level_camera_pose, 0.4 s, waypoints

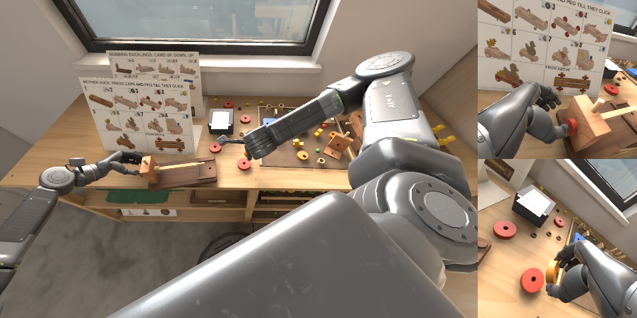R 48 513 372, -1 100 2, 8 -2 100, 41, tips 15 19 124, 21 77 125, 4 74 125, -12 71 121, -27 72 109. L -374 539 322, 73 67 12, 16 0 -99, 40, tips 15 -19 124, 21 -75 125, 4 -75 125, -12 -75 122, -27 -77 110. Base. Head -27 55. Camera 602, 1 83 55, 100 -1 0
R512628343499600502508498600041t500500500i500500500m500500500r500500500l500500500 L406635331573567512516500401040t500500500i500500500m500500500r500500500l500500500 B500500500 E500500

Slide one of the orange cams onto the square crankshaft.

R494628339467594504500496600027t501507499i499493499m500499500 Lt501500500i501500500r500499500
